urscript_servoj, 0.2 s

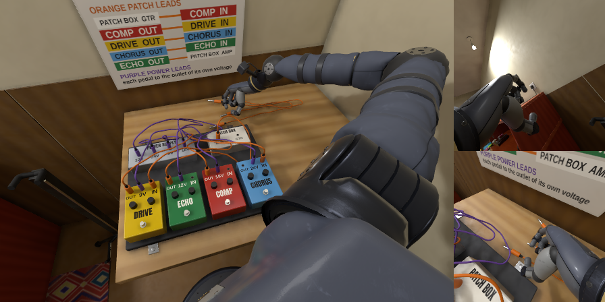R joints 11 90 -30 95 109 -36 17, 487 -464 51, -1 49 -87, 96 -23 -14, 14, tips 17 26 106, 18 67 107, 6 43 74, -10 40 66, -21 39 60. L joints -1 65 -13 139 153 49 -97, 521 285 229, 86 0 -50, -50 0 -86, 33, tips 15 -13 110, 15 -80 110, 7 -43 74, -10 -40 66, -21 -39 60. Torso joints 654. Base. Head -46 52. Camera 102 -54 539, 43 -44 -79, -72 -69 0
servoj([0.1944, 1.5693, -0.5210, 1.6553, 1.8998, -0.6211, 0.2964]) # right
rq_move(219) # right
set_thumb([0.017, 0.026, 0.106]) # right
set_index([0.018, 0.067, 0.107]) # right
set_middle([0.006, 0.043, 0.074]) # right
set_ring([-0.010, 0.040, 0.066]) # right
set_little([-0.021, 0.039, 0.060]) # right
servoj([-0.0139, 1.1376, -0.2304, 2.4301, 2.6693, 0.8565, -1.6985]) # left
rq_move(166) # left
set_thumb([0.015, -0.013, 0.110]) # left
set_index([0.015, -0.080, 0.110]) # left
set_middle([0.007, -0.043, 0.074]) # left
set_ring([-0.010, -0.040, 0.066]) # left
set_little([-0.021, -0.039, 0.060]) # left
set_torso([0.654])
set_base([0.000, 0.000, 0.0000])
set_head([-0.8039, 0.9063])

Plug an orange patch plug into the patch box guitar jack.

servoj([0.1902, 1.5409, -0.5294, 1.6996, 1.7250, -0.5839, 0.4838]) # right
set_middle([0.007, 0.043, 0.075]) # right
set_ring([-0.010, 0.040, 0.067]) # right
servoj([-0.0120, 1.1370, -0.2316, 2.4292, 2.6704, 0.8562, -1.6995]) # left
rq_move(165) # left
set_index([0.015, -0.081, 0.110]) # left
set_base([0.000, 0.000, -0.0004])
